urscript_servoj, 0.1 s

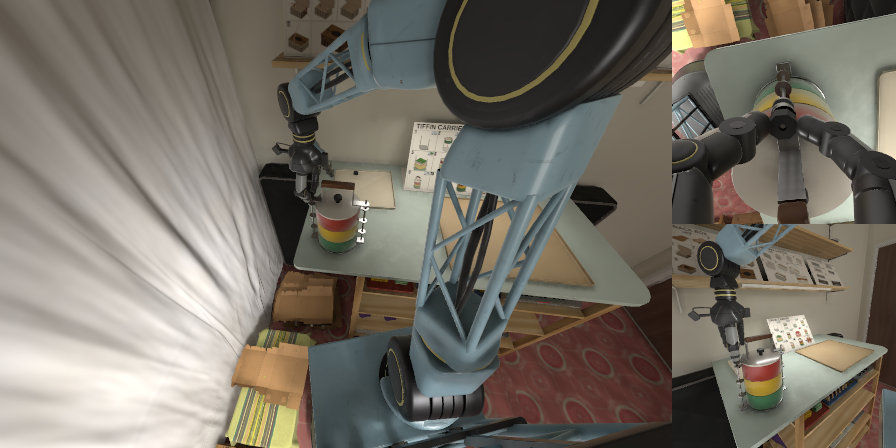R joints 6 11 28 107 -6 63 54, 589 171 223, 0 0 -100, 86 -51 0, 20, tips 0 -23 176, 30 114 166, 0 20 177, -30 114 166. Torso joints 472. Base. Camera 17 189 697, 66 -12 -74, -18 -98 0
servoj([0.1134, 0.1918, 0.4844, 1.8721, -0.1013, 1.1077, 0.9421])
rq_move(222)
set_thumb([0.000, -0.023, 0.176])
set_index([0.030, 0.114, 0.166])
set_middle([0.000, 0.020, 0.177])
set_ring([-0.030, 0.114, 0.166])
set_torso([0.472])
set_base([0.000, 0.000, 0.0000])

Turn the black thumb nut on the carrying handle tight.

servoj([0.0692, 0.1891, 0.4315, 1.8688, -0.0863, 1.1094, 1.3025])
rq_move(247)
set_thumb([0.000, -0.016, 0.173])
set_index([0.030, 0.106, 0.171])
set_middle([0.000, 0.009, 0.174])
set_ring([-0.030, 0.106, 0.171])
set_base([0.000, 0.000, -0.0003])
